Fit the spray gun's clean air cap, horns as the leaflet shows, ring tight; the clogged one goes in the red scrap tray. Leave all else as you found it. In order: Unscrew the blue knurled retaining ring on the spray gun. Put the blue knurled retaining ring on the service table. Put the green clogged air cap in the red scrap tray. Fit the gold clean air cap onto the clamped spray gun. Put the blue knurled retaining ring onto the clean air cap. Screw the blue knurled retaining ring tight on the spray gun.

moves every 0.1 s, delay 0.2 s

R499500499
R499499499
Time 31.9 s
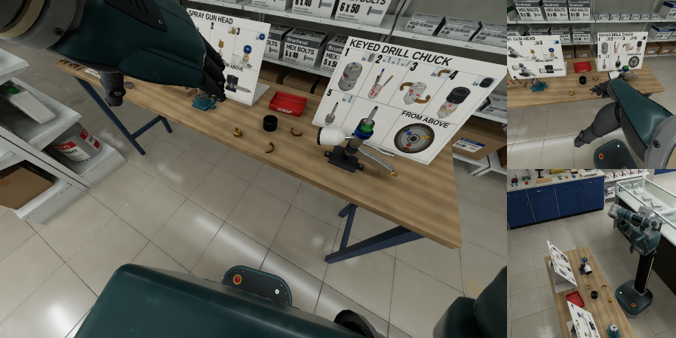C556 R472531303464584540581507558096t515488623i521606624m504606625r487607622l472604602e549486275 E514555

R499495499e500495500
R499489499e500489500
R499485499e500484501
R499481499e500481501
R499477499e500479500
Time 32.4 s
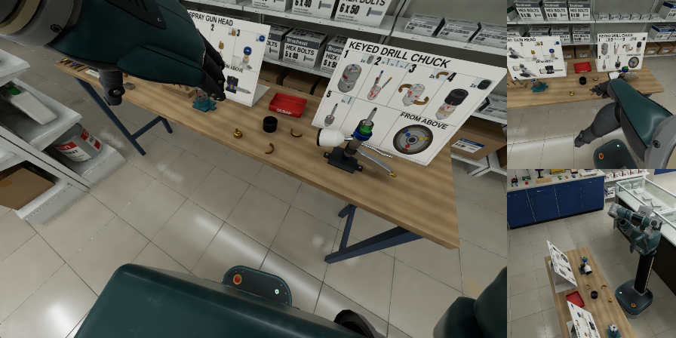C556 R472531303464584540581507558096t515488623i521606624m504606625r487607622l472604602e549486275 E514555

R499474499e501478499
R499475499e501478499
R499478499e500479500
R499480499e500480500
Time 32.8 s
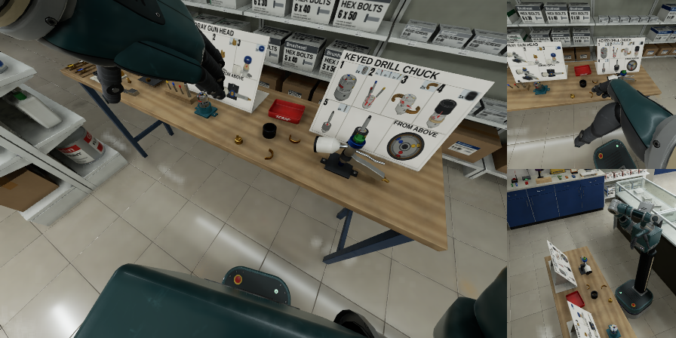C556 R472530303464584540581507558096t515488623i521606624m504606625r487607622l472604602e549486274 E514555

R499479499e500480500
R499480498e500480500
R499480498e500480500
R499480499e500480501
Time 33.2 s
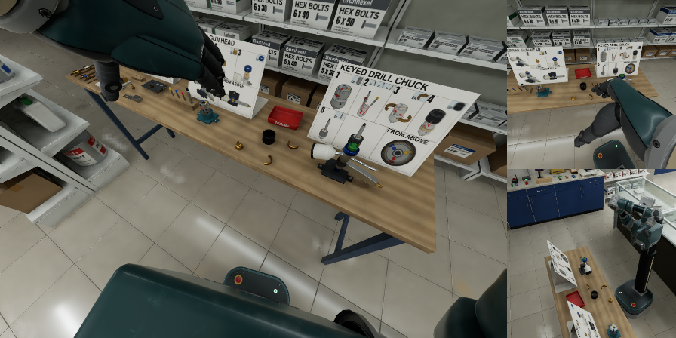C556 R472529303464584540581507558096t515488623i521606624m504606625r487607622l472604602e549486274 E514555

R499479499e500480501
R499479499e500480500
R499480499e500480500
R499480499e500480500
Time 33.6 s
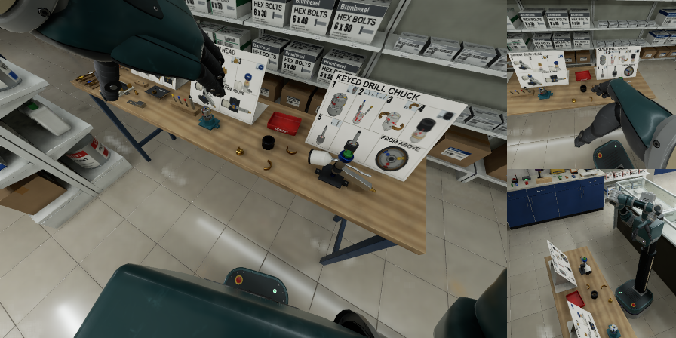C556 R472529303464584540581507558096t515488623i521606624m504606625r487607622l472604602e549486274 E514555

R499480499e500480500
R499480499e500480500
R499481499e500480501
R499480499e500480501
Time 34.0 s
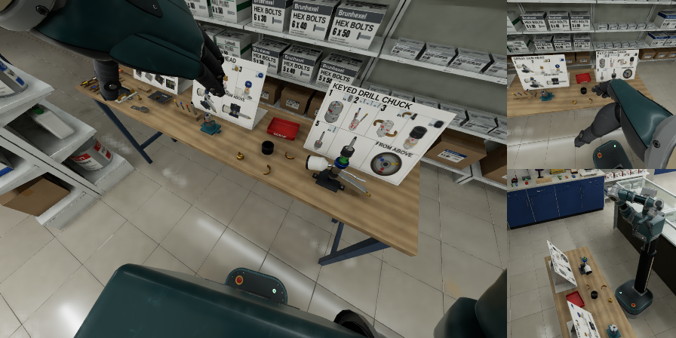C556 R472529303464584540581507558096t515488623i521606624m504606625r487607622l472604602e549486274 E514555

R499480499e500480501
R499479498e500479500
R499480498e500479500
R499483499e500480501
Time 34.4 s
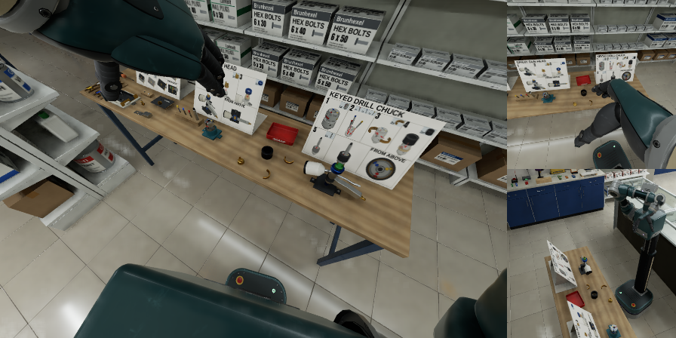C556 R472530303464584540581507558096t515488623i521606624m504606625r487607622l472604602e549486274 E514555

R499488499e500484502
R499494499e500491502
hold
hold
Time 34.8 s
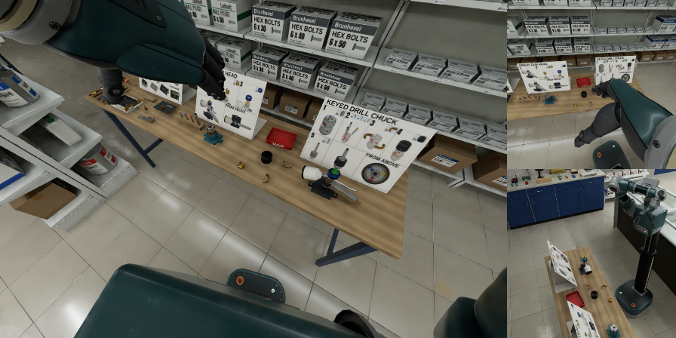C556 R472531303464584540581507558096t515488623i521606624m504606625r487607622l472604602e549486275 E514555

hold
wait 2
R499499499500500501500
R499501499499501503500
R500503500497502506500
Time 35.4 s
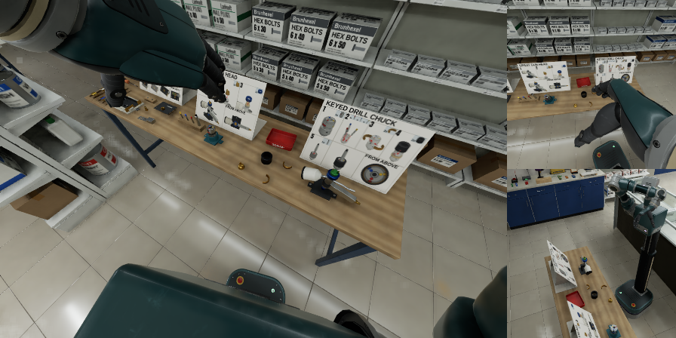C556 R472532303464584540581507558096t515488623i521606624m504606625r487607622l472604602e549486275 E514555

R500504501495503510500
R500505502493504514500
R501507503491505517500
R502508503489507520500
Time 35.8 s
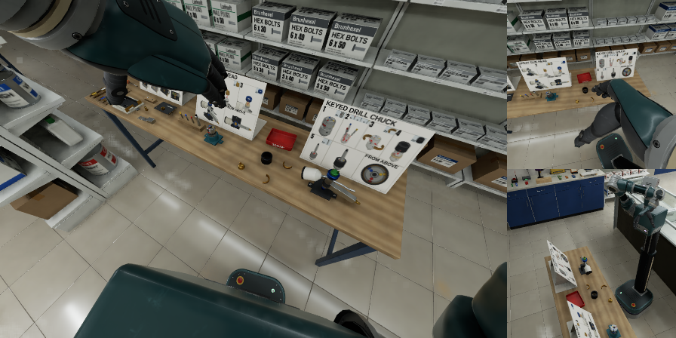C556 R472533304457582538582517555096t515488623i521606624m504606625r487607622l472604602e552488277 E514555

R502509503486509523500e528520511
R502509503484511525500
R503509503481514527500
R505509503478516529500
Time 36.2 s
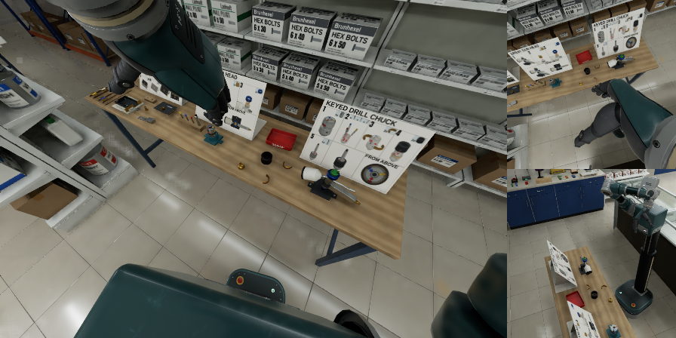C556 R471536305437572530577550540096t515488623i521606624m504606625r487607622l472604602e562495282 E514555

R506509505476519531500
R508509506472521531500
R510508506469523532500
R513508507466526532500
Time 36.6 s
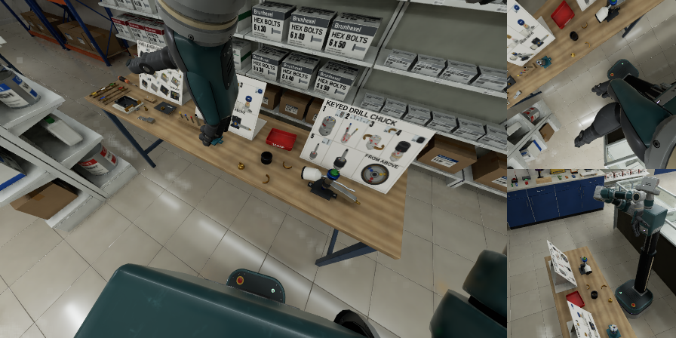C556 R473538307419552528556582508096t515488623i521606624m504606625r487607622l472604602e577510287 E514555

R516509509462527531500
R519510511459528531500
R522511513457528531500e537556480
R526513514454528530500e534554474
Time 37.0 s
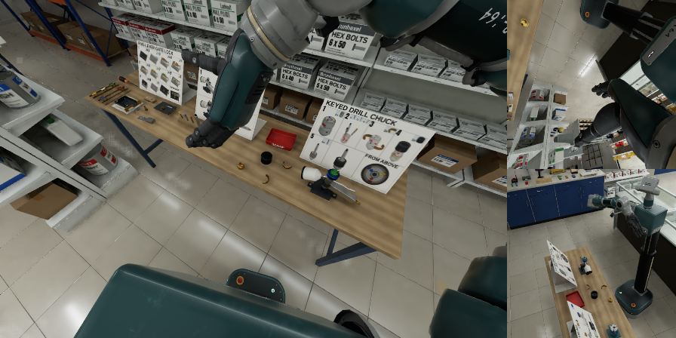C556 R478541311413527541504587451096t515488623i521606624m504606625r487607622l472604602e594530286 E514555

R530516515452528529500
R533518516451528529500e528548462
R535522516450528529500e524546458
R538526516450528530500e522538452
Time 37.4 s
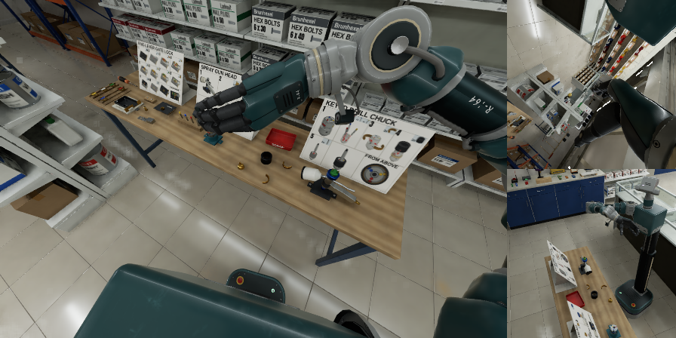C556 R492547319426526562440516422096t515488623i521606624m504606625r487607622l472604602e609552275 E514555

R541530515451527530500e519530449
R544533512452526529500e516525447
R546535510454526529500e513515447
R546539507457527528500e510507449
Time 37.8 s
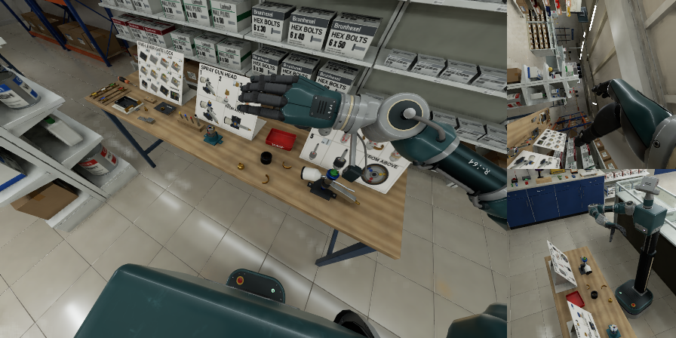C556 R507557326436543564425446462096t515488623i521606624m504606625r487607622l472604602e619569255 E514555

R546541503460527527500
R546541498463527527500
R546541495465527525500
R545541491469526522500e502483464
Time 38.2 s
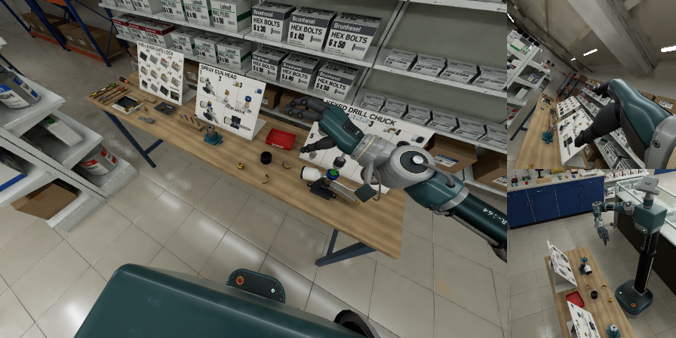C556 R531577331437557553464419546096t515488623i521606624m504606625r487607622l472604602e624572233 E514555

R543539487473526520500
R541536484476526518500
R537533482478524516500
R534530481481522514500
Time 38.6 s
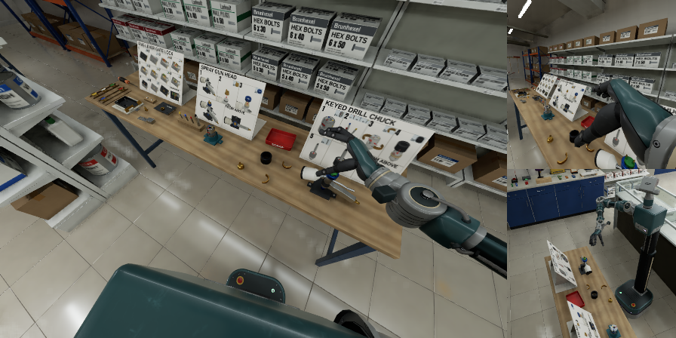C556 R552595327437559550517448583096t515488623i521606624m504606625r487607622l472604602e625566217 E514555

R531526481484521511500
R527522481487519508500
R523519482489516507500
R519515483491514505500
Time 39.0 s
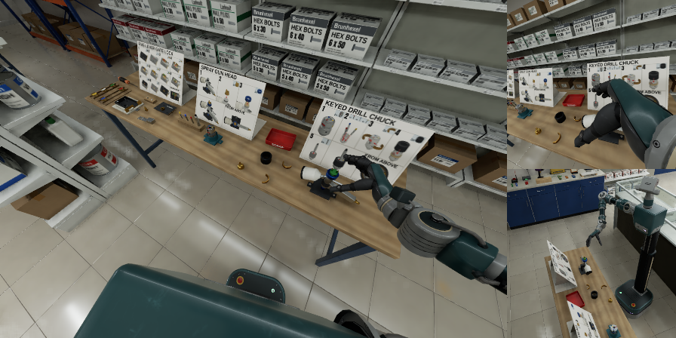C556 R569609320442561554555481581096t515488623i521606624m504606625r487607622l472604602e624557209 E514555

R514511486493511504500
R510507490495508503500
R506504494497505501500
R502502497499502500500
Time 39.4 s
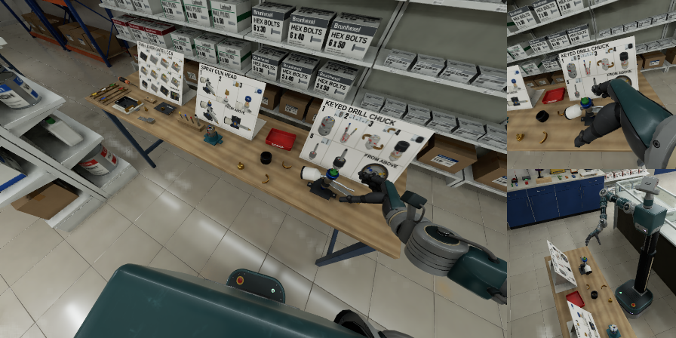C556 R578616313448563557571496570096t515488623i521606624m504606625r487607622l472604602e624551205 E514555

hold
hold
hold
hold
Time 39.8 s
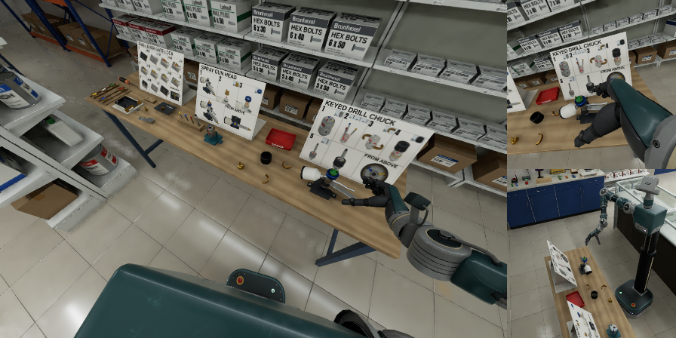C556 R580618311450564558576500565096t515488623i521606624m504606625r487607622l472604602e624550205 E514555

hold
R497498499
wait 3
B503503497
B510510487
B521520474
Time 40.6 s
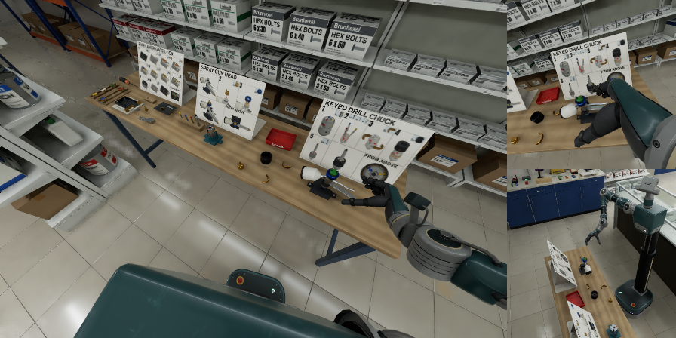C556 R580617311450564558576500566096t515488623i521606624m504606625r487607622l472604602e624550205 E514555

R496500503 B532530462
B539537454
B541539451
B540537453
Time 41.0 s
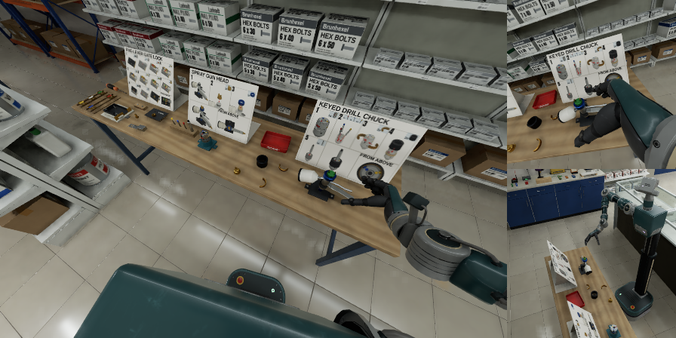C555 R579617312450564558576500566096t515488623i521606624m504606625r487607622l472604602e623551207 E514555

B535532458
B527524467
B516514480
hold
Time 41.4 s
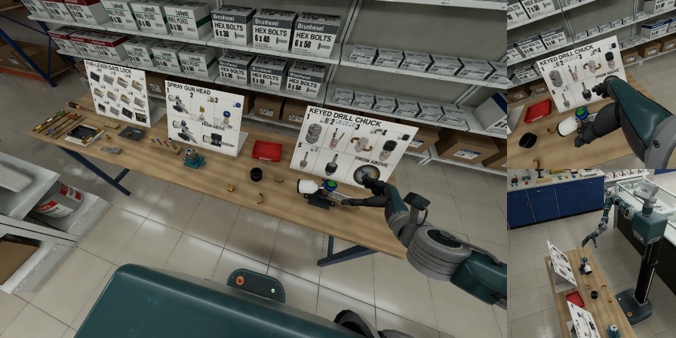C556 R581617311450564558576500566096t515488623i521606624m504606625r487607622l472604602e625550204 E514555

hold
hold
hold
hold
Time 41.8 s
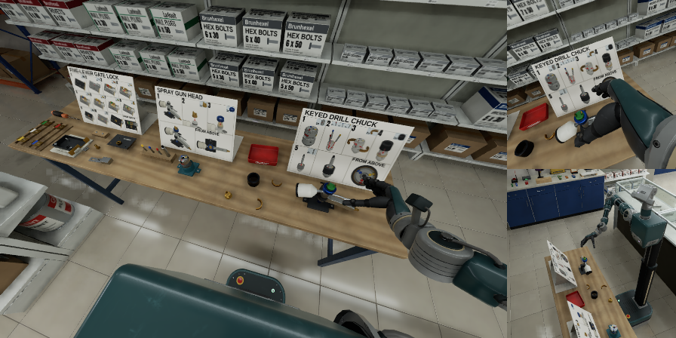C556 R581617310450564558576500566096t515488623i521606624m504606625r487607622l472604602e624549203 E514555

hold
hold
hold
hold
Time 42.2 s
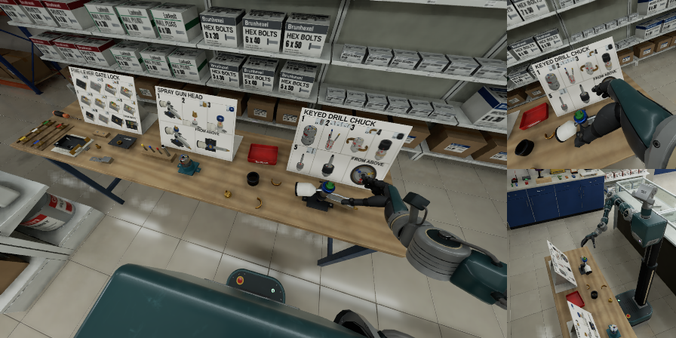C556 R580617311450564558576500566096t515488623i521606624m504606625r487607622l472604602e624550205 E514555

hold
E496499
E476496
E448492
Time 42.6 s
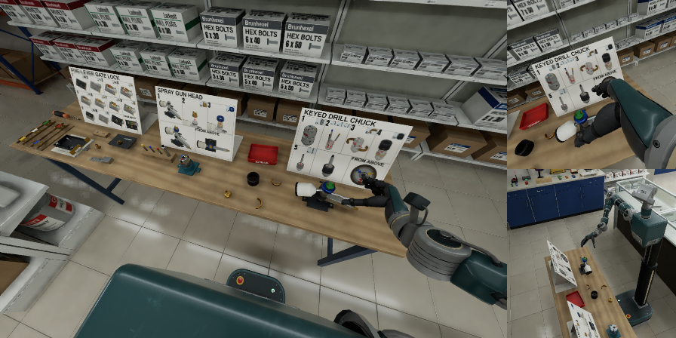C556 R580617311450564558576500566096t515488623i521606624m504606625r487607622l472604602e624550205 E514555

E424489
E420488
E438491
hold
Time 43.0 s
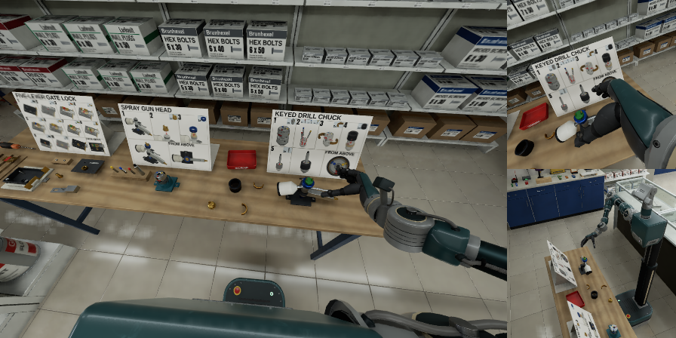C554 R561618326438564545559500581096t515488623i521606624m504606625r487607622l472604602e627551232 E502553

hold
hold
hold
hold
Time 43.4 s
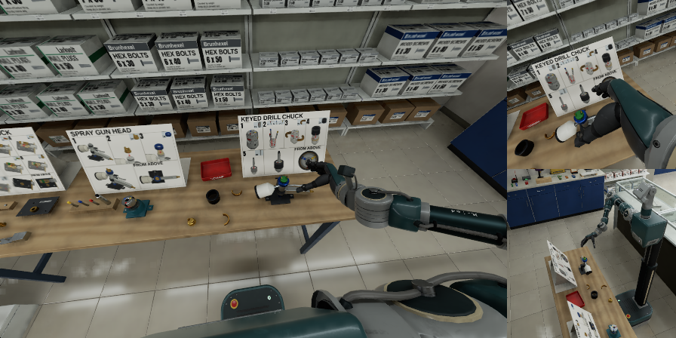C552 R544618334431564535545500589096t515488623i521606624m504606625r487607622l472604602e625551252 E492552

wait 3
Ri501500500r500489501l500498501
Ri502500500m501500500r500458494l502476507
Ri502500500m502500500r502437467l506446496
Rr503451448l507440468
Rl504463455
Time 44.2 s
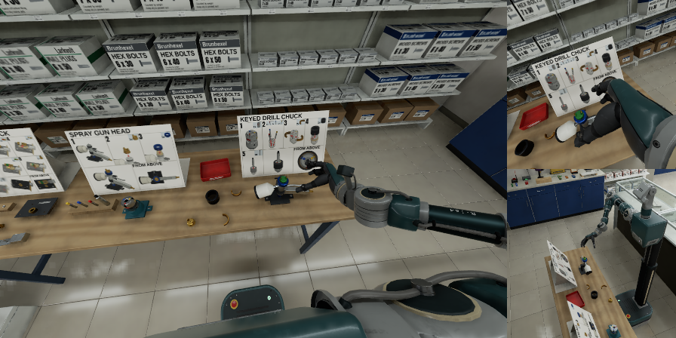C552 R544618334431564534545500589096t515488623i522605624m504606625r487589622l473597606e625551252 E492552

Rl501491467
Rl500502486
Ri500498501r500501495l501501494
R496500502498501496500t500506501i500491501m500494500
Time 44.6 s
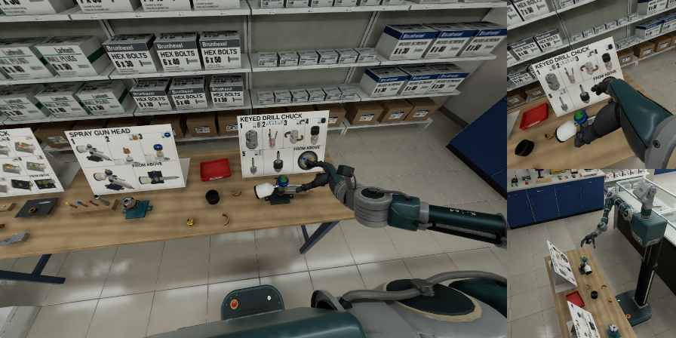C552 R544618334431564534545500589096t515488623i523606624m506606625r490540571l478539564e625551252 E492552

R492502506495502490500t500511501i500486501m500488500r500500497
R487505510491503484500t500512501i501489500m500488500
R484508514488503478500t500506500i501497500m500495500
R481510515485503475500t500505500i500498500m500495500
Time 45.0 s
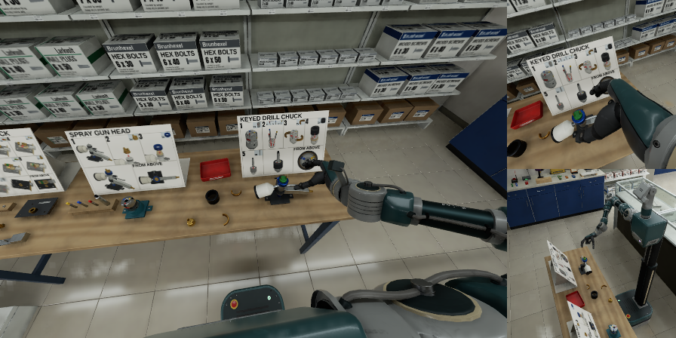C552 R542620336439572532547500588084t515496624i523593626m506597625r490540566l479539560e625555255 E492552

R480511515485503474500t500506501i500497500r500500499l500500499
R480511515485503475500t501520500i499489500m500490499r500500497l500500498e457546559
R481510514486504475500t500504500i500499500m500498500r499500500l500500499e452532558
R484508512489503479500t500495499i500503500m500501500r500500501l500500501
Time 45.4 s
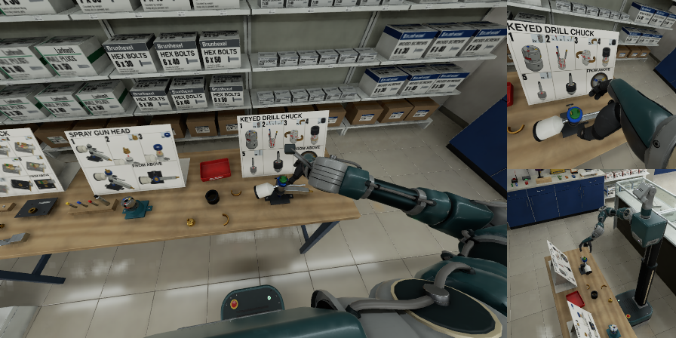C552 R537624341466592518551501586073t515503625i524590626m506592625r490540566l479539560e615580273 E492552

R488506508492503484500
R494503504495502490500
hold
hold
